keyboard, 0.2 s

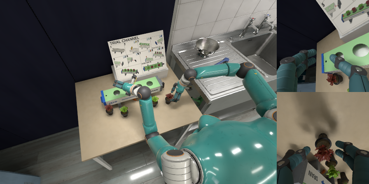R 231 839 569, -27 96 1, -7 -1 -100, 60, tips 0 -39 145, 12 38 147, -12 38 147. L -138 685 550, -66 46 59, 65 75 14, 32, tips 0 25 145, 12 -23 146, -12 -24 147. Base. Camera 933, -2 81 59, 100 2 0

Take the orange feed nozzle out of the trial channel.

R> d26 r27 w5 k1 e3 j1 z5 L> d39 f12 s17 i1 q5 l2
